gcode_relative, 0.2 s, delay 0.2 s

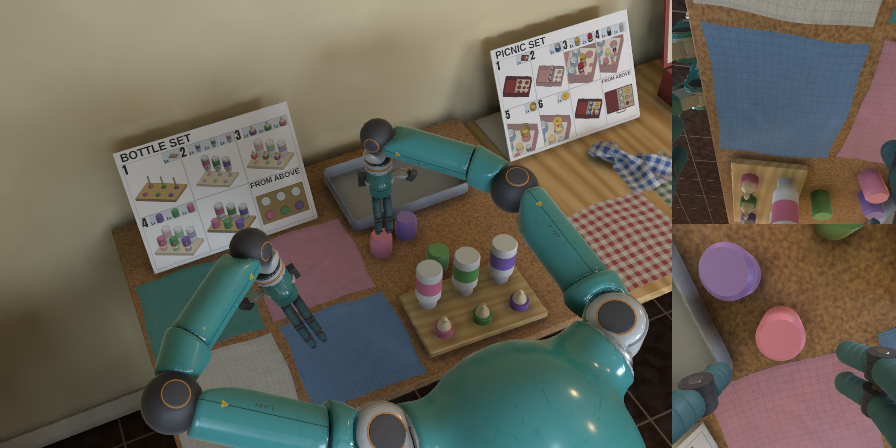R 646 -67 127, -1 -1 -100, -94 34 1, 69, tips 0 -44 146, 12 43 147, -12 42 147. L 435 219 192, -1 -31 -95, 100 -1 0, 126, tips 0 75 145, 12 -74 147, -12 -74 147. Base. Camera -443 486 1405, 63 -26 -73, -43 -90 -6

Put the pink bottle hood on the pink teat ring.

T1 G91 G1 X0.5 Y-0.3 Z-5.7 A0.0 B0.0 C0.0 S69.9
